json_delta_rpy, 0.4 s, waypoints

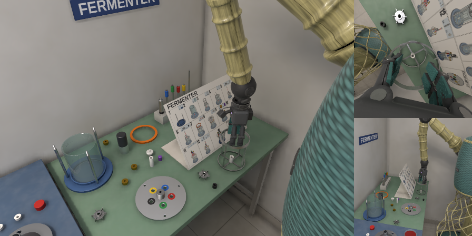R 428 -322 149, 0 0 -100, 50 -87 1, 59. Base. Camera 208 408 784, 46 -66 -59, -83 -56 -2

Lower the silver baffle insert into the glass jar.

{"arm": {"position": {"x": -0.3, "y": 0.0, "z": -13.3}, "rotation": {"roll": 0.0, "pitch": 0.0, "yaw": 0.2}, "grip": 0.76}, "base": {"forward": 0.2, "left": 0.0, "turn_left": 0.0}}
